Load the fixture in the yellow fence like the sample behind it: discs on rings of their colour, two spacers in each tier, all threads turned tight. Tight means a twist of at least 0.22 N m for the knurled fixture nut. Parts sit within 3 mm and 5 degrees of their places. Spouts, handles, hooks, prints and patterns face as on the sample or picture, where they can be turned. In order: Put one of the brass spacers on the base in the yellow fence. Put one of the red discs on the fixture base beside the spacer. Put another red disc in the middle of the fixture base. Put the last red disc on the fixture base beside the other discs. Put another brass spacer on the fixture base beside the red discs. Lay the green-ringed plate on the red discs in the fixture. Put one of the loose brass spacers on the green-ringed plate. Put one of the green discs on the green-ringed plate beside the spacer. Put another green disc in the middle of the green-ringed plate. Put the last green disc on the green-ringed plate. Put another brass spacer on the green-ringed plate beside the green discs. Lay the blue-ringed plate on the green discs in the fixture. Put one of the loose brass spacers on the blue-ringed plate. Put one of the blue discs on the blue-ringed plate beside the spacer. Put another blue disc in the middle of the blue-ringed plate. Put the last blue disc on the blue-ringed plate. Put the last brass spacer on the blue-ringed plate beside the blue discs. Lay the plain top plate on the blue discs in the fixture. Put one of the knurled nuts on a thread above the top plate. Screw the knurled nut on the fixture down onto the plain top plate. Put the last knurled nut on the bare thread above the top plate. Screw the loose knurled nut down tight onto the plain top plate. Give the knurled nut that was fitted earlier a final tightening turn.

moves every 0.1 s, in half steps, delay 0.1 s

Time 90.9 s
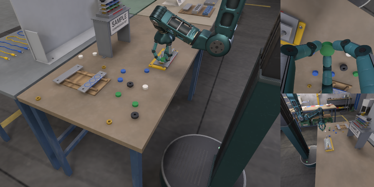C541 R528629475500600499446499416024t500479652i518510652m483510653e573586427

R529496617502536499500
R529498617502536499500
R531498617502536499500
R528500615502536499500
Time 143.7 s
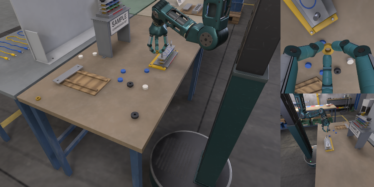C541 R522628494500600499502499400020t500484652i516509652m483510652e565580427

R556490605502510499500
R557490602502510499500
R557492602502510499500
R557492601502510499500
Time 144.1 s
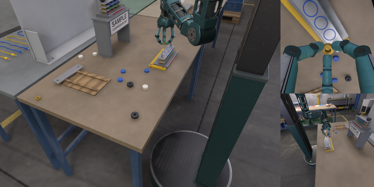C541 R534626515500600499496499400020t500484652i516509652m483510652e557580438

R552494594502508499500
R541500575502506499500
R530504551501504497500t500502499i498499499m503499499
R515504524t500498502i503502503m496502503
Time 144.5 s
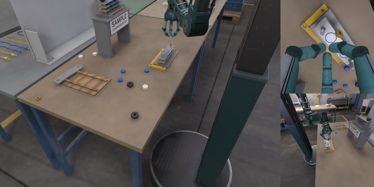C541 R544625534499600500490500400008t500488650i511506649m489506649e555578453

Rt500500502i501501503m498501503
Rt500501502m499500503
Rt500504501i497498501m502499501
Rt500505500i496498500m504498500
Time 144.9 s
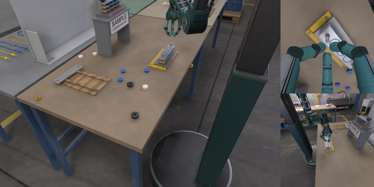C541 R546625537500600500489500401011t500488652i512507652m487507652e555578455

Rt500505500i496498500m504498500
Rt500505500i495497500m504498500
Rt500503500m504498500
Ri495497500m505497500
